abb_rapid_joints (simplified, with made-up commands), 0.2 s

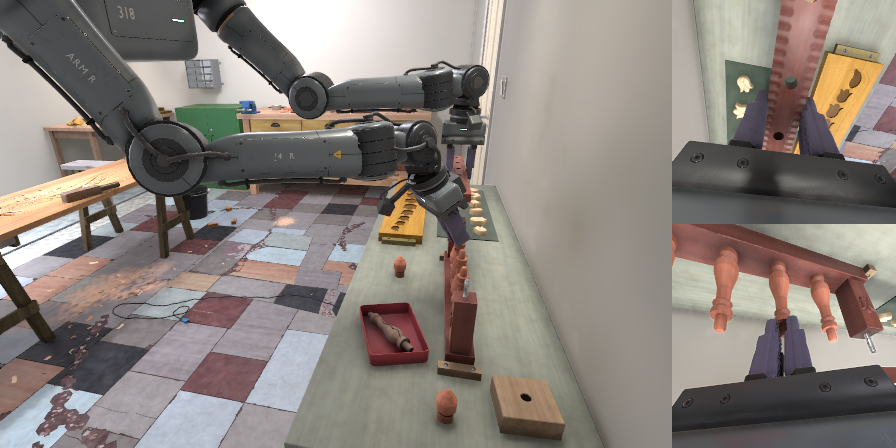R joints 28 -5 -27 67 -20 -62 19, 624 32 821, 44 26 -86, -50 87 0, 9. L joints 40 4 -4 58 30 -100 61, 632 301 869, -1 0 -100, -100 0 1, 35. Torso joints 770. Base. Camera 570 -662 1123, -23 90 -38, 97 24 -3
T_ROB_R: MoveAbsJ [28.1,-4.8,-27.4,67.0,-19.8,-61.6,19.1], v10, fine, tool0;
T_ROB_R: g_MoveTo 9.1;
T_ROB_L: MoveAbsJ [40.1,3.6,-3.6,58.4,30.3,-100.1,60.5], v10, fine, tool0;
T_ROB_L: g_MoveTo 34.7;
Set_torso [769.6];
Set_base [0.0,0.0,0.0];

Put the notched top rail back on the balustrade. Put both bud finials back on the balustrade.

T_ROB_R: MoveAbsJ [28.3,-4.8,-27.5,66.8,-19.7,-61.6,19.1], v10, fine, tool0;
T_ROB_R: g_MoveTo 30.1;
T_ROB_L: MoveAbsJ [40.2,3.7,-3.7,58.4,30.3,-100.2,60.6], v10, fine, tool0;
T_ROB_L: g_MoveTo 0.7;
Set_base [0.0,-0.2,0.0];
